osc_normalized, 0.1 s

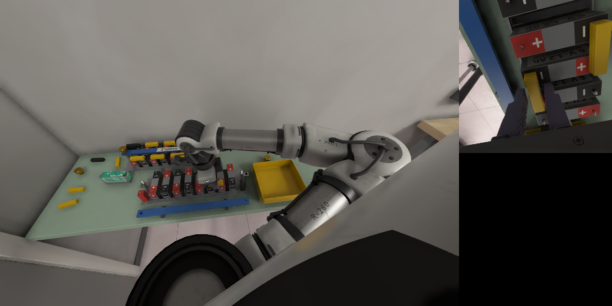R 511 -123 72, -6 -17 -98, 94 -35 0, 23. Base. Head -28 48. Camera 239 -37 544, 59 -31 -75, -47 -88 0

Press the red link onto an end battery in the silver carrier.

[-0.003, -0.005, 0.043, 0.000, 0.000, 0.000, 0.58, 0.000, 0.000, 0.000, 0.000, 0.000]
